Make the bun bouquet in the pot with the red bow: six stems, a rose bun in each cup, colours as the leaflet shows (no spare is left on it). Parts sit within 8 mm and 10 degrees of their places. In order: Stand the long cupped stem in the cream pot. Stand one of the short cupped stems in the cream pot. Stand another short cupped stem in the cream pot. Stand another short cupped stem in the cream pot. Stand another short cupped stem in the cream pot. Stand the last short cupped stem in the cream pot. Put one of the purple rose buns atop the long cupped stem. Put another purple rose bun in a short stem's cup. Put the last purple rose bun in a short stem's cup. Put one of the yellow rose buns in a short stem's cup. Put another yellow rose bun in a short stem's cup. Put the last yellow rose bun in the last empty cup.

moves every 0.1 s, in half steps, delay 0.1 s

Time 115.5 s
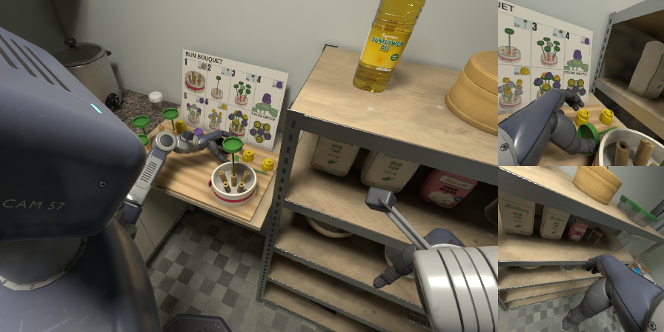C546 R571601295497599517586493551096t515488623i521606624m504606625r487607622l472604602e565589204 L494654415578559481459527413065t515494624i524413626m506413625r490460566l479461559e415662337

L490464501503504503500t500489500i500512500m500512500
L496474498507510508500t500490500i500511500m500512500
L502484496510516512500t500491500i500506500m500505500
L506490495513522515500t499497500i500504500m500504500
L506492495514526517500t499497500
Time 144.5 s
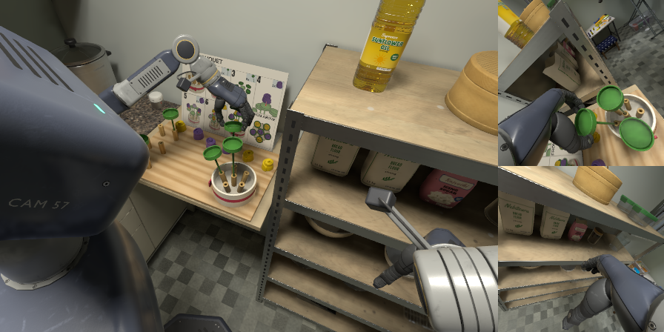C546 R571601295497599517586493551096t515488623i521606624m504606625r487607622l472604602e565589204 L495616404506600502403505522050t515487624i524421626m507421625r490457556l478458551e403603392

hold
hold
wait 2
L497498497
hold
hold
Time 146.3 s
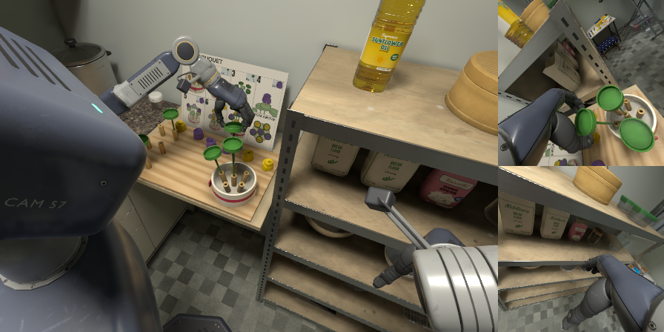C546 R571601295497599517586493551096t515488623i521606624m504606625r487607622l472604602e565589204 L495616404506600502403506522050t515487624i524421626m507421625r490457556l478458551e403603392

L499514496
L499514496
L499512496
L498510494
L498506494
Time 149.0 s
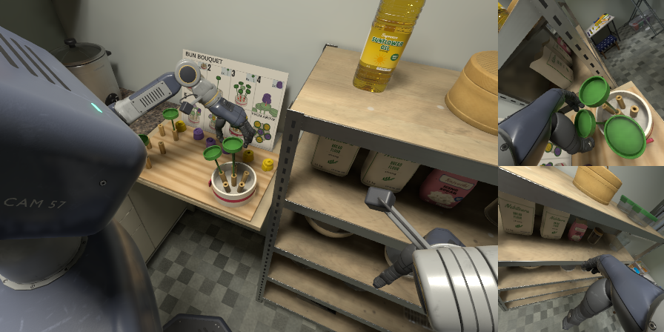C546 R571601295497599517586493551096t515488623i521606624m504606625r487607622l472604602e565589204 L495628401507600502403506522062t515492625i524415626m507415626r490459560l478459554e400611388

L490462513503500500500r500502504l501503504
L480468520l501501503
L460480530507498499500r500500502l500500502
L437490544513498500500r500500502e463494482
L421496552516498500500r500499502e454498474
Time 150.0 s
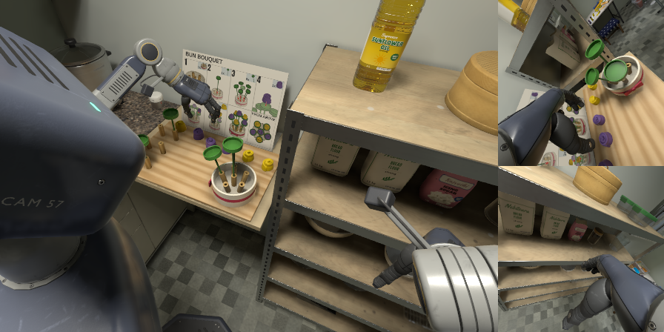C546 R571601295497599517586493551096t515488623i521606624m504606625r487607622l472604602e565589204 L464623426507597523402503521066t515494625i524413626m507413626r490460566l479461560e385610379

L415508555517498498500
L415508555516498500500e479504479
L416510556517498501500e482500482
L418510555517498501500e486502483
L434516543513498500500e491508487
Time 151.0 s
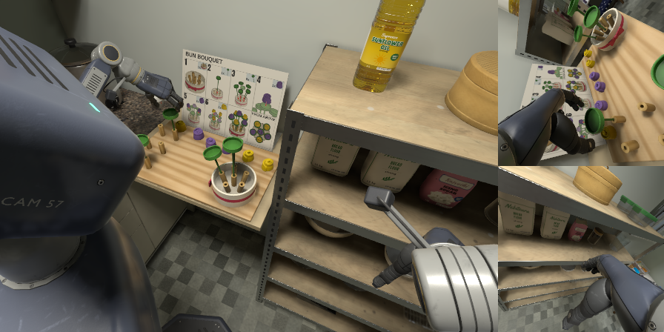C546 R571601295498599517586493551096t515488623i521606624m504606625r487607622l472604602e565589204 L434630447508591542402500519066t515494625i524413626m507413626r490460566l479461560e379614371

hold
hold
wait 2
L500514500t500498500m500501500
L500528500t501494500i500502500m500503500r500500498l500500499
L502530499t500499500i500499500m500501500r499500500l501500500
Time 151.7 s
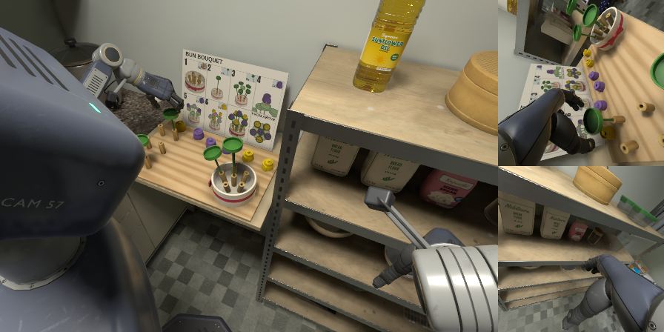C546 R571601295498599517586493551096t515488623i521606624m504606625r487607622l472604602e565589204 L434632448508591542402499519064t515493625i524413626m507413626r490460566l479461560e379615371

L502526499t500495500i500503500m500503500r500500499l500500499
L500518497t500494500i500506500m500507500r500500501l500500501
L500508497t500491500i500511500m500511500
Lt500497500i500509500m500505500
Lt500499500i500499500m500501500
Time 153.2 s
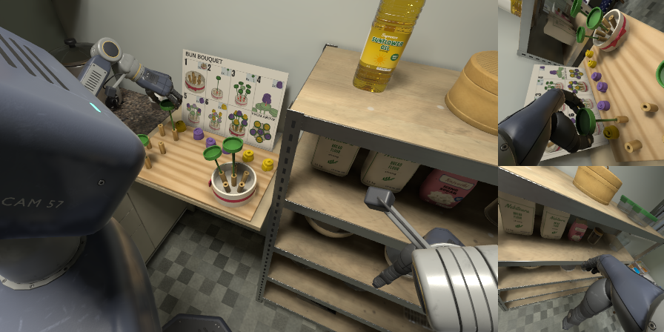C546 R571601295498599517586493551096t515488623i521606624m504606625r487607622l472604602e565589204 L435625448508591542402499519050t515486625i524420626m506421626r490460559l479460554e379612373

L500478497
L499492498
Li500505500r500499499l500499499
hold
L502498496
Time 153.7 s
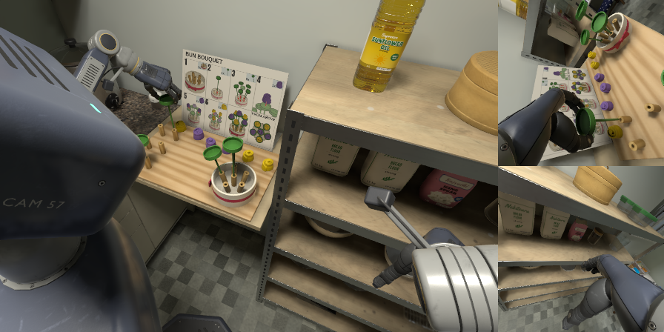C546 R571601295498599517586493551096t515488623i521606624m504606625r487607622l472604602e565589204 L435622448508591542402500519050t515486625i524420625m506421626r490459557l478459552e379610373

L511492491500504500500r499499499l500499499
L525488486497508500500
L549488477497516503500
L569490467497522503500e521490524
L582492461497526503500e526488527
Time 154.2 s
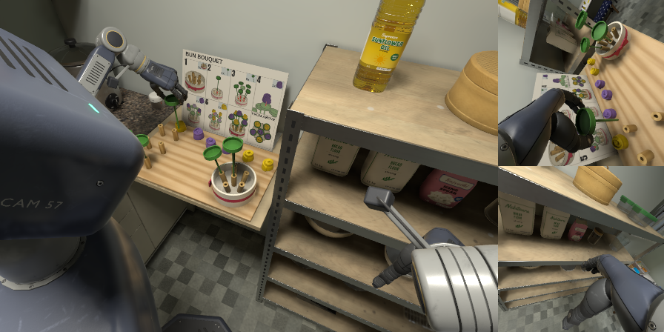C546 R570601295498599517586493551096t515488623i521606624m504606625r487607622l472604602e565589204 L445620443511592539405499530050t515486625i524420625m506421626r490458556l478458551e382608377

L588492458495528504500e534486534
L591492456495528504500e543490537
L590492457494528502500e544488536
L590492457496530501500
L590492457497530503500
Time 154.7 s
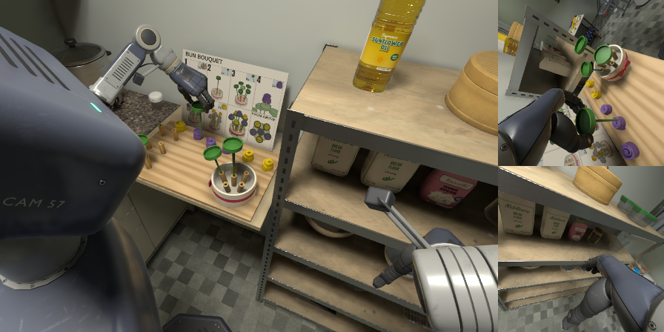C546 R571601295497599517586493551096t515488623i521606624m504606625r487607622l472604602e565589204 L468618433517593531415498552050t515486625i524420625m506421626r490458556l478458551e391606385

L590492457495528504500
L590492457494528502500e567482535
L591492456494530502500e569478531
L590492454495530504500
L586492450495530504500
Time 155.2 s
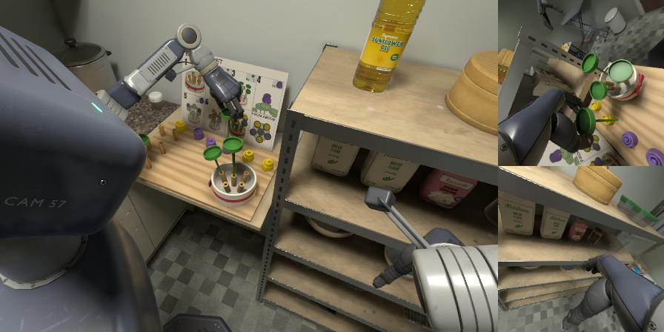C546 R571601295498599517586493551096t515488623i521606624m504606625r487607622l472604602e565589204 L496617419521596521435498576050t515486625i524420625m506421626r490458556l478458551e413600396

L581490444495530504500
L569488433495530507500e574480513
L553486420494530508500e565480508
L534488417494530508500e551484504
L519492421495526510500
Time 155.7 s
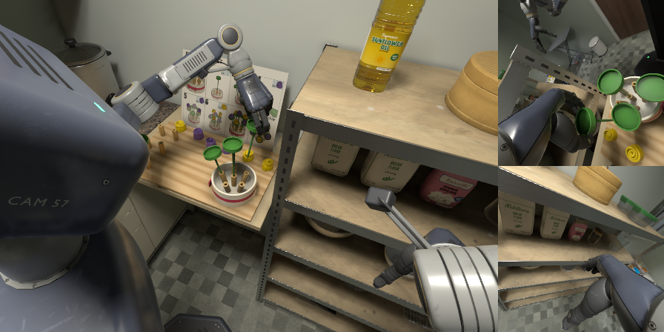C546 R571601295498599517586493551096t515488623i521606624m504606625r487607622l472604602e565589204 L513614400519598509460499592050t515486625i524420625m506421626r490458556l478458551e431596399

L506502442497518505500
L500510466497510503500
L495510485498504501500
hold
hold
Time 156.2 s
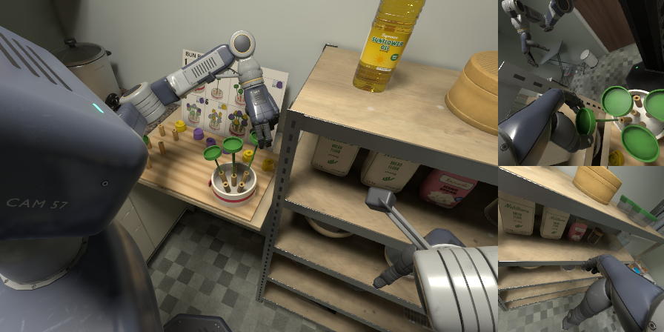C546 R571601295497599517586493551096t515488623i521606624m504606625r487607622l472604602e565589204 L514616391516598506469499595050t515486625i524420625m506421626r490458556l478458551e434597399

hold
L499498498
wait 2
L499506498500500503500
L497514500
L496516498500500503500
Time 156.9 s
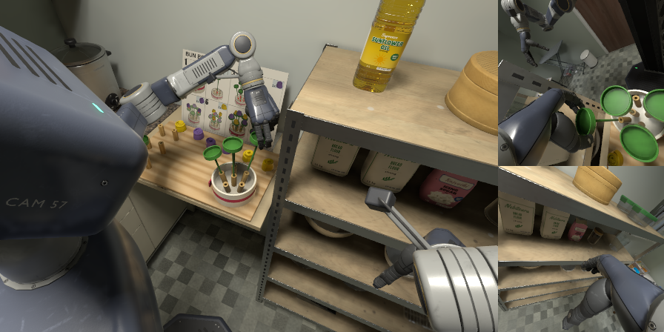C546 R571601295497599517586493551096t515488623i521606624m504606625r487607622l472604602e565589204 L514617391515599506469499595050t515486625i524420625m506421626r490458556l478458551e434597399

L495514497
L495514497t499487498r500499500
L493514498
hold
hold
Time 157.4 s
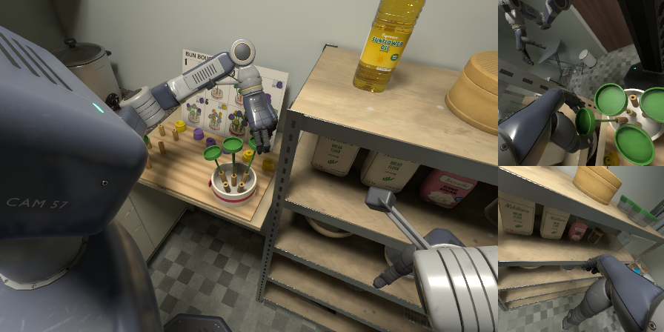C546 R571601295497599517586493551096t515488623i521606624m504606625r487607622l472604602e565589204 L513621391514599506469499595050t514485624i524420626m506421626r490457556l478458551e433600398

hold
L495516497
L490532495
L489538496t501488499e486522496
L489534496499502498500e486518496
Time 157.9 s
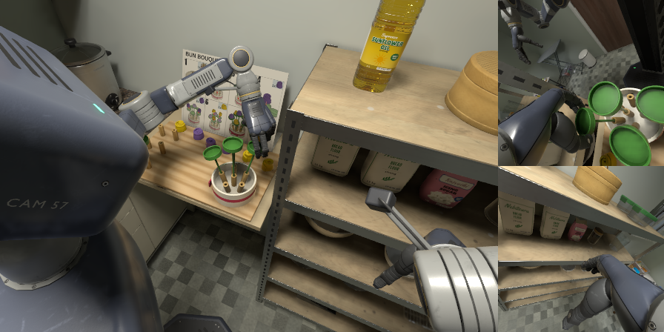C546 R571601295497599517586493551096t515488623i521606624m504606625r487607622l472604602e565589204 L512627391514599506469499595050t514485624i524420626m506421626r490457556l478458551e431604398

L492520497
hold
hold
hold
Lt501494500i499503500m500503500
Lt500500499i500501500m500501500
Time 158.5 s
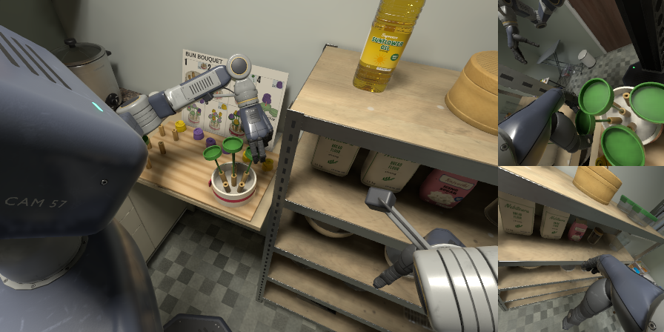C546 R571601295497599517586493551096t515488623i521606624m504606625r487607622l472604602e565589204 L511629390515599505469500595051t514486625i524420626m506420626r490457556l478458551e430605397

Lt500501500i500498500m500499500
Lt500502500i500497500m500497500
Lt500503500i500496500m500496500
Lt500503500m500496500
Lt500503500r500501504l500500502
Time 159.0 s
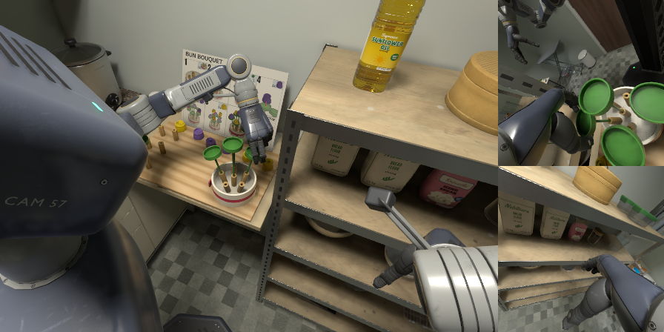C546 R571601295497599517586493551096t515488623i521606624m504606625r487607622l472604602e565589204 L511629390515599505469500595059t514490624i524416626m506416626r490457556l478458551e430605397

Lt501502500l501502505
L500488500t501503500i500498500m500498500r500503504l501504505
L505468503r500501505l501502504
L502452506500492500500i500498500m500498500r500501505l500500503
L491442508500482500500r500499503l500500503
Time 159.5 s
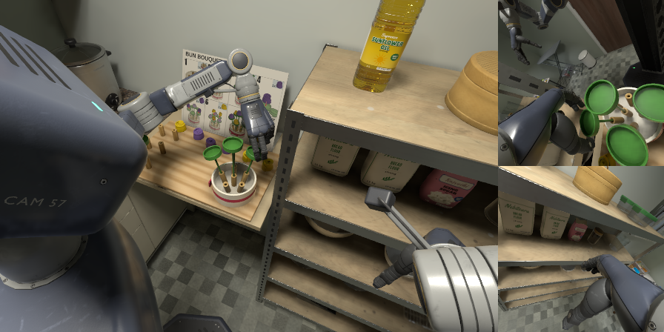C546 R571601295497599517586493551096t515488623i521606624m504606625r487607622l472604602e565589204 L512625391515599505469500595064t515493624i524414626m506414626r490460563l479461557e431603398

L472440511499474498500r500500502e469470503
L458444512497468497500
L448454513499466498500
L441464514499466498500
L436476515499466498500
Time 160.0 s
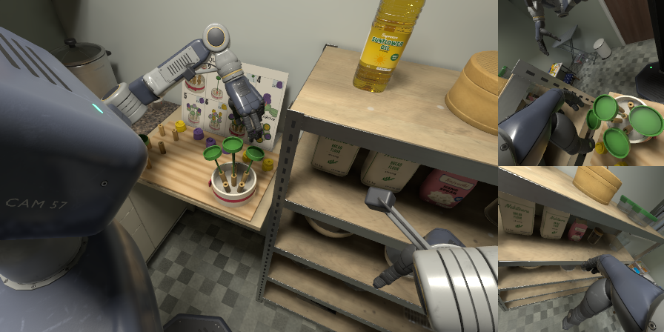C546 R571601295497599517586493551096t515488623i521606624m504606625r487607622l472604602e565589204 L500610395514599508441501581065t515493624i524413626m506413626r490460566l478461559e418598397

L431486515500464500500e424504479
L427494513500464500500e421506473
L424502513500466500500e424514467
L424506513500466500500e429516464
L424510513500466500500e434518460
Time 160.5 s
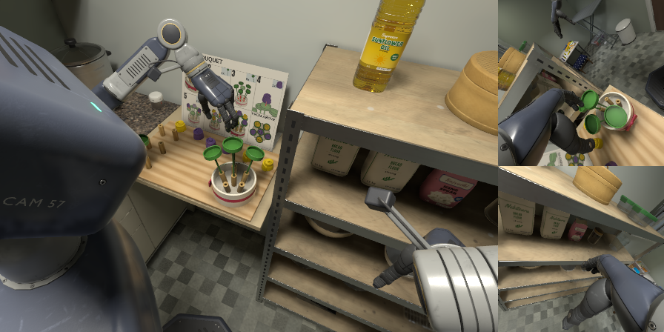C546 R571601295497599517586493551096t515488623i521606624m504606625r487607622l472604602e565589204 L481609399511599513418502557065t515493624i524413626m506413626r490460566l478461559e396601389

L424512513500464500500e433518452
L425512514501464502500
L425514511500466503500
L425516511498466501500
L425516511500466500500
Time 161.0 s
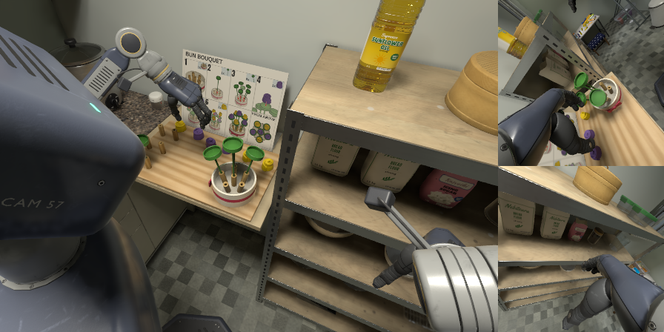C546 R571601295497599517586493551096t515488623i521606624m504606625r487607622l472604602e565589204 L462612403506599515404501529065t515493624i524413626m506413626r490460566l478461559e382605378

L424516513501464502500e453516440
L424516513501464502500e459514440
L425516511501466502500e478534450
L427516513501466502500e497552463
L425516514500466500500e505556466
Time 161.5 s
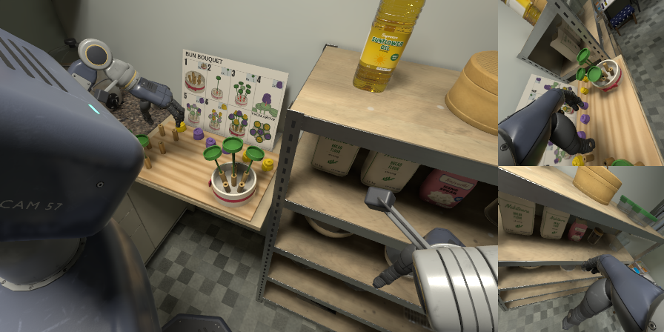C546 R571601295498599517586493551096t515488623i521606624m504606625r487607622l472604602e565589204 L441617407500599517400501496065t515493624i524413626m506413626r490460566l478461559e371613362

L425516514500466500500e516560476
L425516514501464502500e525562483
L427518513500464503500e529558488
L425520511500466503500e528548489
L425520511501466502500e526542491
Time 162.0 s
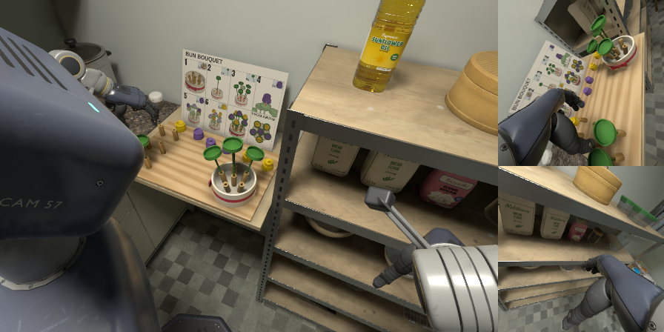C546 R571601295497599517586493551096t515488623i521606624m504606625r487607622l472604602e565589204 L418623412494599516408501460065t515493624i524413626m506413626r490460566l478461559e378632354

L427520513501466502500e525536492
L437524512501470502500e523530490
L453528509500478503500e522528489
L471524504500486503500e518520493
L489510502500494500500
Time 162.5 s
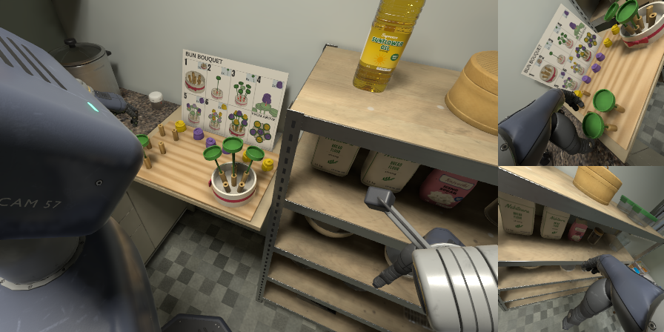C546 R571601295498599517586493551096t515488623i521606624m504606625r487607622l472604602e565589204 L403629415490598514420500439065t515493624i524413626m506413626r490460566l478461559e383640352

L497500500
hold
hold
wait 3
L502512499t500497500i500501500m500501499
L500526500t500492500i500503500m500504499r500500499l501500499
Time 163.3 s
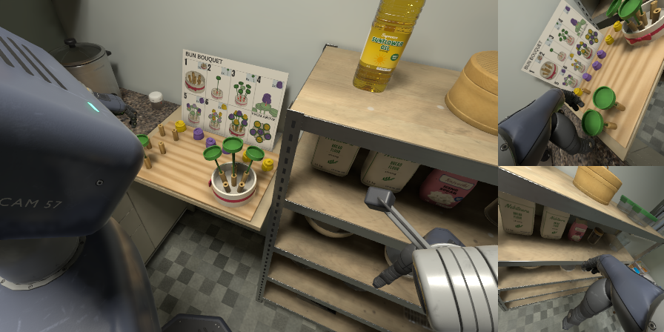C546 R571601295498599517586493551096t515488623i521606624m504606625r487607622l472604602e565589204 L403630415490598514421500438065t515493624i524413626m506413626r490460566l478461559e384641351

L499530498t500498500i500501500m500501500r500500501l501500500
L499526498t500494500i500503500m500504500r500500499l500500499e518520493
L499516498t500496500i500506500m500507500r500500501l500500501e517516501
L499508498i500511500m500510500e514510504
Lt500501500i500505500m500501500
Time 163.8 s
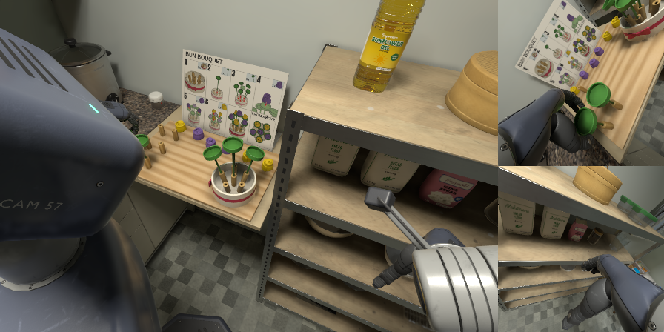C546 R571601295498599517586493551096t515488623i521606624m504606625r487607622l472604602e565589204 L403637416490598514421501438052t515486624i524419626m506419625r490460566l479461559e389646349

Lt500497500i500499500m500499500
Lt501490499i500500499m500501499r500500498l500499498
L499500498t501486498i499503499m500505499r500500497l501500497
Lt501489499i499505500r500500497l501500497
L499496498t501489499i499507500m500507499r500500497l501500497
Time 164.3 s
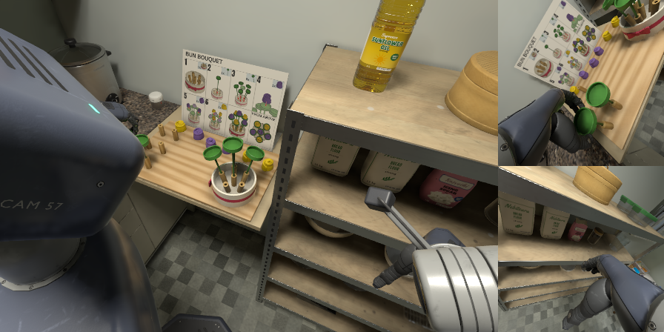C546 R571601295498599517586493551096t515488623i521606624m504606625r487607622l472604602e565589204 L403637416490598514421500438050t515485624i524419625m506420625r490460564l479461557e389646350

L499480498r500500497e500492516
L499462498r500500497l500500498e494482526
L500450497r500500497l500500498
L500448497
L499452498r500499497l500499498e474464519
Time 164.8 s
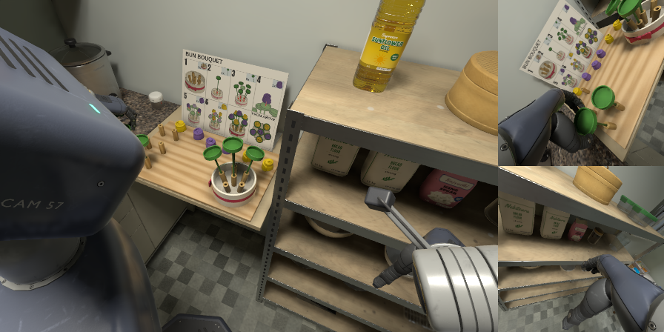C546 R571601295497599517586493551096t515488623i521606624m504606625r487607622l472604602e565589204 L403630415489598514421500438050t515485624i523420626m506421625r490460560l479461554e387642354

L499462498e474466509
L499478498
L499492498r500499499l500499499
hold
hold
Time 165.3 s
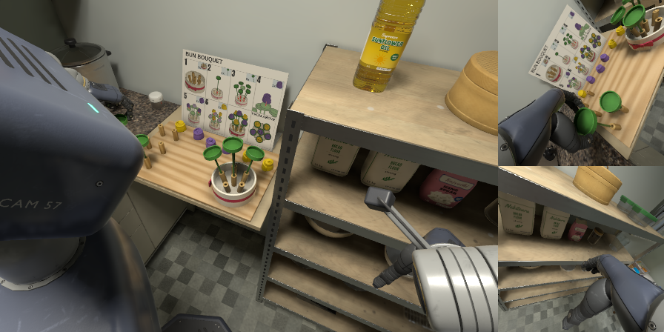C546 R571601295497599517586493551096t515488623i521606624m504606625r487607622l472604602e565589204 L403622416490598514421500438050t515485624i523420626m506421625r490458557l478459551e383636357

Lt500488499r499499499l500499499
hold
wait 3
L513490512505500503500
L532480528510502505500
L552476529511502504500
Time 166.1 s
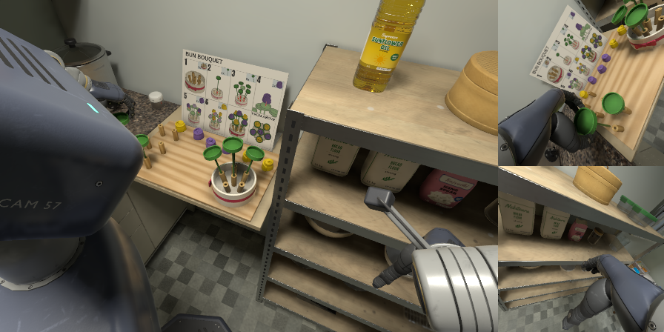C546 R570601295498599517586493551096t515488623i521606624m504606625r487607622l472604602e565589204 L406620419488598517421501439050t515485625i523420626m506421625r490458556l478458551e383635360

L568476523510504502500
L583476505507508502500
L590476485503512500500e517486535
L593476473502512499500e506476529
L592478469500512500500e498468525
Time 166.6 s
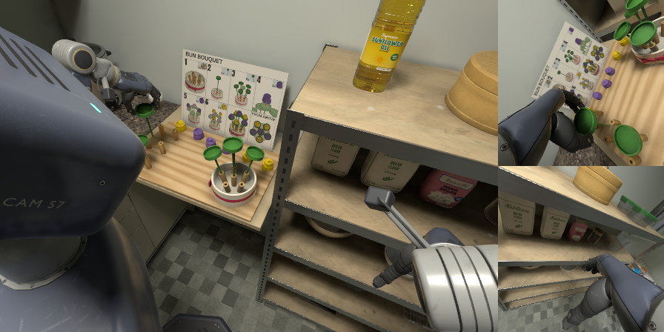C546 R571601295497599517586493551096t515488623i521606624m504606625r487607622l472604602e565589204 L429614420488597523416503445050t515485625i523420626m506421625r490458556l478458551e387631369

L591478464500514500500e491460523
L589480460500516497500e488454523
L588482455500516497500e494452526
L584484457500514500500e496446530
L569486464500512500500e506454529
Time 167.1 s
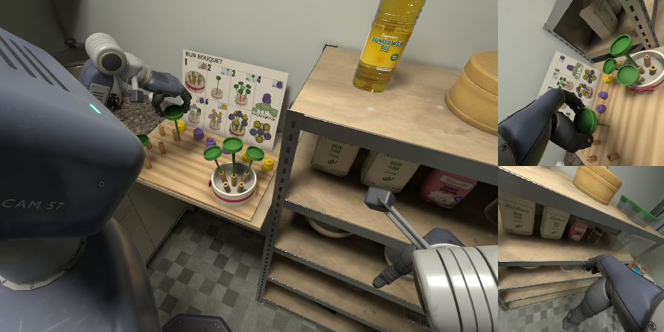C546 R571601295498599517586493551096t515488623i521606624m504606625r487607622l472604602e565589204 L452609410491597525410503456050t515485625i523420626m506421625r490458556l478458551e386620375

L550490473499510498500e517474525
L525494483e512490514
hold
hold
hold
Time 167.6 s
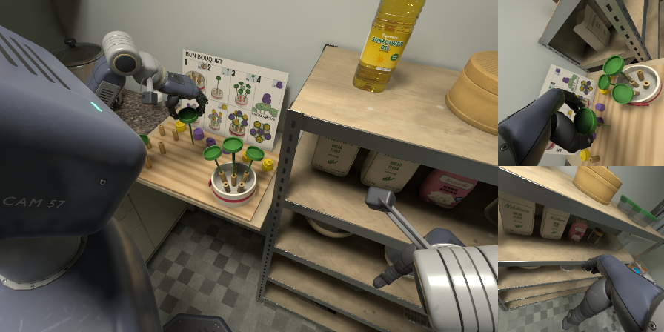C546 R571601295497599517586493551096t515488623i521606624m504606625r487607622l472604602e565589204 L461607405493597524408503461050t515485625i523420626m506421625r490458556l478458551e388613380

L499498498
Le475474490
Le452448478
Le444436469
Le450432467
